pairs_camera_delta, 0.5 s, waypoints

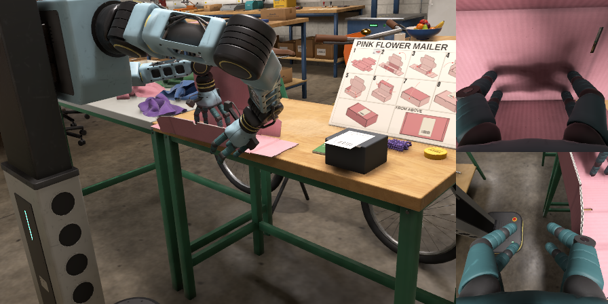R -7 0 1237, -45 52 73, 70 -30 64, 45, tips 18 -30 131, 19 31 131, -19 31 131, -19 -30 131. L -50 -88 1527, 15 90 42, -70 -20 69, 107, tips 19 62 131, 19 -61 130, -19 -59 131, -19 59 131. Base. Camera 1282, -7 -93 -35

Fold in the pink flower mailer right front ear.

R: position x=-29 y=+11 z=-22 rotation rx=-0.3 ry=+0.8 rz=+0.5 grip=-1 thumb thumb_x=+0 thumb_y=+0 thumb_z=+0 index index_x=+0 index_y=-1 index_z=+0 middle middle_x=+0 middle_y=+0 middle_z=+0 ring ring_x=+0 ring_y=+0 ring_z=+0 | L: position x=-24 y=+18 z=-16 rotation rx=+0.4 ry=+0.9 rz=+0.0 grip=-14 thumb thumb_x=-1 thumb_y=-4 thumb_z=+1 index index_x=+0 index_y=+2 index_z=+1 middle middle_x=+0 middle_y=+1 middle_z=+0 ring ring_x=+0 ring_y=-1 ring_z=+0 | base forward=+30 left=-7 turn_left=+0.9
